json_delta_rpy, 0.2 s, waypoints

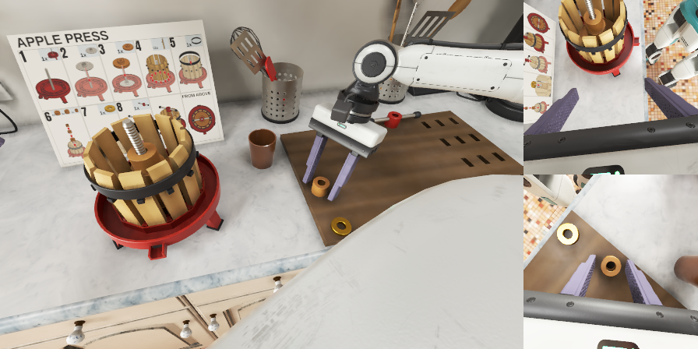R 329 -358 38, -4 26 -96, 99 13 0, 58. L 530 130 219, -15 -48 -86, -96 29 0, 128. Base. Head -37 48. Camera 133 -47 454, 54 -40 -74, -60 -80 0

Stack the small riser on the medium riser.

{"right": {"position": {"x": 0.0, "y": 0.1, "z": 0.0}, "grip": 0.14}, "base": {"forward": 0.0, "left": -0.1, "turn_left": 0.0}}
